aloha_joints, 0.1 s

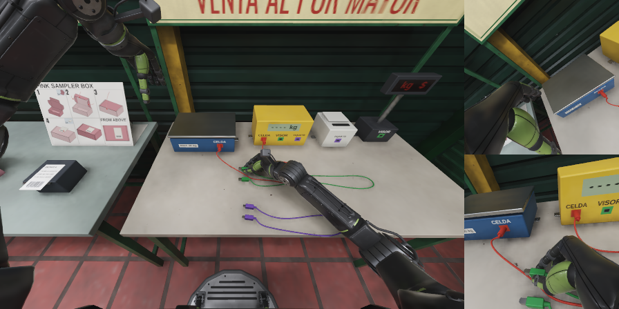R joints 29 33 -41 107 30 -53 78, 526 -62 828, 13 69 -71, 98 -21 -3, 1, tips 15 34 125, 16 57 126, 7 44 67, -10 40 59, -21 40 53. L joints 103 43 -66 91 73 -97 43, 545 221 1158, 0 0 -100, -100 0 0, 96, tips 15 12 123, 21 -106 124, 4 -106 125, -13 -107 122, -28 -104 102. Torso joints 371. Base. Camera 104 0 1342, 70 0 -71, 0 -100 0
[1.804, 0.745, -1.151, 1.580, 1.271, -1.699, 0.751, 1.00, 0.015, 0.012, 0.123, 0.021, -0.106, 0.124, 0.004, -0.106, 0.125, -0.013, -0.107, 0.122, -0.028, -0.104, 0.102, 0.505, 0.574, -0.724, 1.875, 0.521, -0.926, 1.354, 0.01, 0.015, 0.034, 0.125, 0.016, 0.057, 0.126, 0.007, 0.044, 0.067, -0.010, 0.040, 0.059, -0.021, 0.040, 0.053, 0.371, 0.000, 0.000, 0.000]

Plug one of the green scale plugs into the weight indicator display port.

[1.804, 0.746, -1.151, 1.580, 1.271, -1.699, 0.752, 1.00, 0.015, 0.012, 0.123, 0.021, -0.106, 0.124, 0.004, -0.106, 0.125, -0.013, -0.107, 0.122, -0.028, -0.104, 0.102, 0.519, 0.581, -0.672, 1.886, 0.581, -0.978, 1.410, 0.00, 0.017, 0.051, 0.120, 0.019, 0.041, 0.121, 0.007, 0.044, 0.064, -0.010, 0.041, 0.058, -0.021, 0.041, 0.052, 0.371, 0.000, 0.000, 0.000]
